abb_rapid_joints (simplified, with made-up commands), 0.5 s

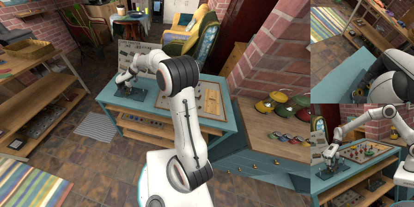R joints -18 29 88 28 61 -105, 625 325 54, 1 3 -100, 16 99 3, 6, tips 21 46 176, 22 84 178, 9 63 92, -14 60 82, -31 58 74. Torso joints 434. Base. Head -6 51. Camera 17 150 645, 62 -6 -78, -10 -100 0
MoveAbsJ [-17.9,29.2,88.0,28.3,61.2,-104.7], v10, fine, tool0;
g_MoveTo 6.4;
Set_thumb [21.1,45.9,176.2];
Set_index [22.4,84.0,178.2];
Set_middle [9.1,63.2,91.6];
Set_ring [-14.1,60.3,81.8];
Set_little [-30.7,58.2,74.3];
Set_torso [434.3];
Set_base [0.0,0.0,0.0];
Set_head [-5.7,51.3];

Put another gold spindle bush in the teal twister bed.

MoveAbsJ [-17.9,29.6,88.5,29.1,60.3,-105.4], v20, fine, tool0;
g_MoveTo 0.0;
Set_thumb [21.5,52.3,174.5];
Set_index [23.1,78.6,176.7];
Set_middle [9.0,63.1,91.3];
Set_ring [-14.2,60.6,81.5];
Set_little [-29.8,57.3,75.1];
Set_head [-5.8,51.3];
